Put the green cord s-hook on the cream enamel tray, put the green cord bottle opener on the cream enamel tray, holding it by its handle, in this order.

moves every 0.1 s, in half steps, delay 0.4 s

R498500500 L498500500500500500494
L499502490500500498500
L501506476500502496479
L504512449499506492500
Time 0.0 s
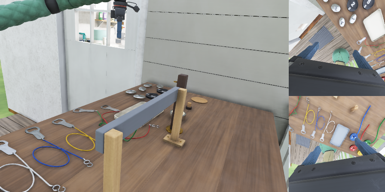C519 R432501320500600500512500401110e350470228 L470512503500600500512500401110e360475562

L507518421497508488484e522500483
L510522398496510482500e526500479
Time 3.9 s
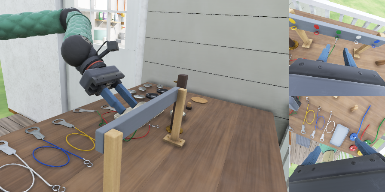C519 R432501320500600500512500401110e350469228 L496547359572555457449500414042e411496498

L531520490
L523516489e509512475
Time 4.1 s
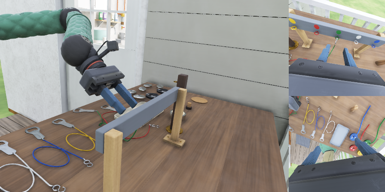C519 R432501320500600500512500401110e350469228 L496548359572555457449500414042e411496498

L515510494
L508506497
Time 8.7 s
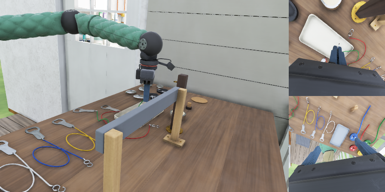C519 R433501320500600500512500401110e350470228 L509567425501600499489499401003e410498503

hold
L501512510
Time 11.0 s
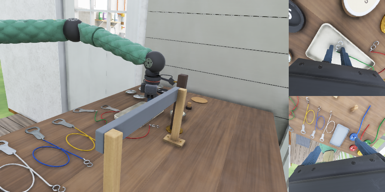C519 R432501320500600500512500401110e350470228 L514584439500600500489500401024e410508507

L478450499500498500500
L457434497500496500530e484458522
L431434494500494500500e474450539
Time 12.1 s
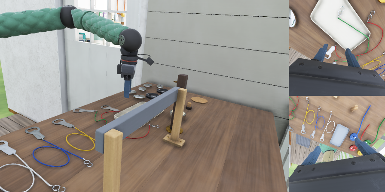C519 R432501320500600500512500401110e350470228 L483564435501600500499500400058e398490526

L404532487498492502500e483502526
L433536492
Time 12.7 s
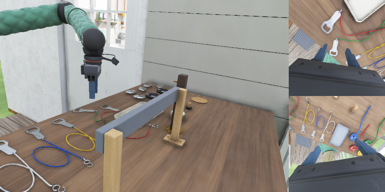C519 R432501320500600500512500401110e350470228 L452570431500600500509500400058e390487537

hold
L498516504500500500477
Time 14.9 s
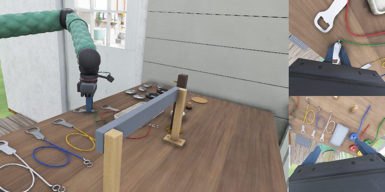C519 R432501320500600500512500401110e350470228 L451586432500600500510500401020e392495537

L526468495500532500500
L528476495500536500500
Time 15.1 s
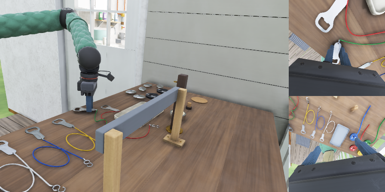C519 R433501320500600500512500401110e350470228 L451584432500600500510500400020e392494537

L526480495500538500500
L526484497500538500500
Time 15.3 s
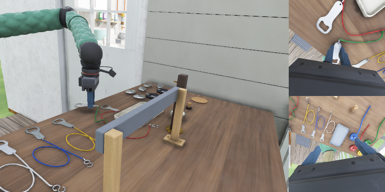C519 R432501320500600500512500401110e350470228 L453579431500600500504500400020e392493537

L526486495500536498500e512506484
L528488495500536498500e512502482
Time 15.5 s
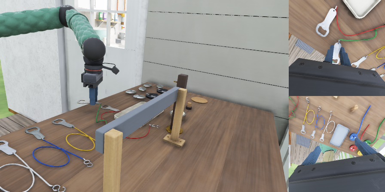C519 R432501320500600500512500401110e350470228 L456575430500600500492500400020e392491535

L526488495500536500500
L526490497500536500500
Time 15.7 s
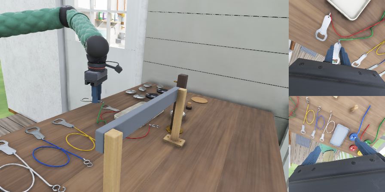C519 R433501320500600500512500401110e350470228 L460572430499600500475500403020e394492533

L526492495500538500500
L526492495500538498500
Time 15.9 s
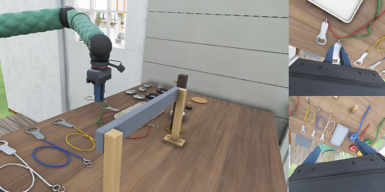C519 R432501320500600500512500401110e350470228 L463571429500600500462500407020e395492531

L524494495500538498500e512506482
L526494495500538500500
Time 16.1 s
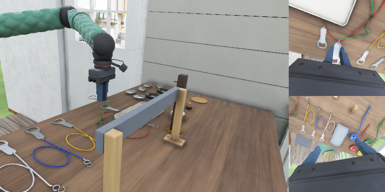C519 R432501320500600500512500401110e350470228 L466570428500600500450500413020e396493530

L526496495500536500500
L526496497500536500500
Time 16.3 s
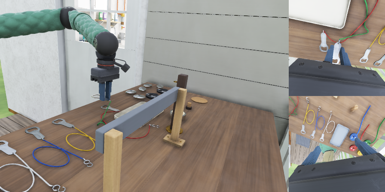C519 R432501320500600500512500401110e350470228 L469569427500600500438500421020e397494529

L526496497500536500500
L526498495500536500500e514512480
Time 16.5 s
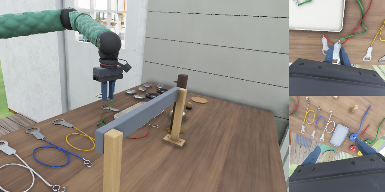C519 R432501320500600500512500401110e350470228 L472569427500600500428500431020e398494527

L526498495500536498500e514508478
L526498495500536498500e514510478
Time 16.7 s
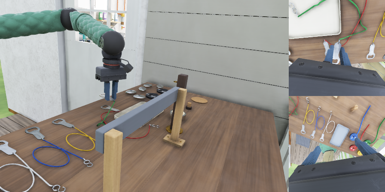C519 R432501320500600500512500401110e350470228 L475568426500600500419500441020e400496525

L528500495500536500500e515514476
L530500494500538500500e515514476
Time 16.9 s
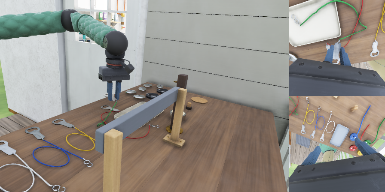C519 R432501320500600500512500401110e350470228 L478568426499600500412500453020e401497523

L530502494500538498500e515514476
L532502496500538498500e515514474
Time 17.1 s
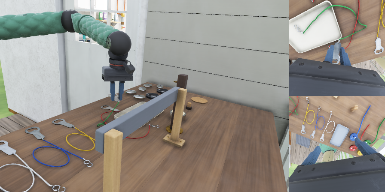C519 R433501320500600500512500401110e350470228 L480568425500600500407500462020e401497522

L532504494500536500500
L534508494500536500500
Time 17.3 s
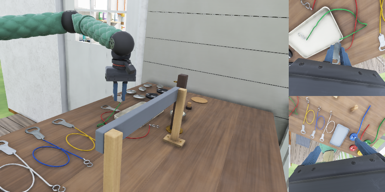C519 R432501320500600500512500401110e350470228 L484568424499600500402500478020e404499519

L532510494500532498500
L524514495500522498500
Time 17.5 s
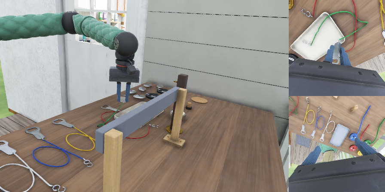C519 R433501320500600500512500401110e350470228 L487568423500600500400500493020e405500517

L516514498500512500500
L508508501
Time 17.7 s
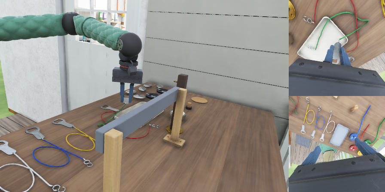C519 R432501320500600500512500401110e350470228 L491569422500600500400500506020e406502514

hold
hold
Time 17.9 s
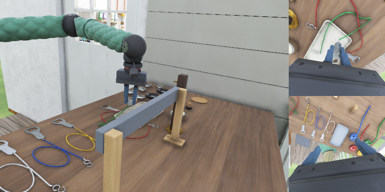C519 R433501320500600500512500401110e350470228 L495570422500600500402500517020e408504512

hold
L498516500
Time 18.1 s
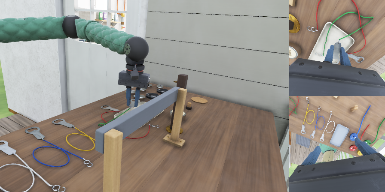C519 R432501320500600500512500401110e350470228 L496572421500600500402500521020e408505511

L498536500e505518493
L496550502e505524495
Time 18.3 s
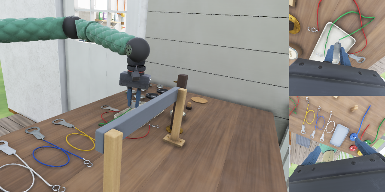C519 R432501320500600500512500401110e350470228 L496572421500600500402500521020e408505511

L498552502e505528495
L498542502e505524493
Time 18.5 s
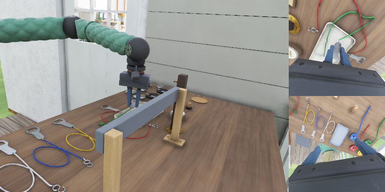C519 R432501320500600500512500401110e350470228 L496572421500600500402500521020e408505511

L496526500
L496510500
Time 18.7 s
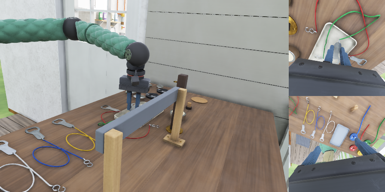C519 R433501320500600500512500401110e350470228 L496578421500600500402500521020e409507511

hold
hold
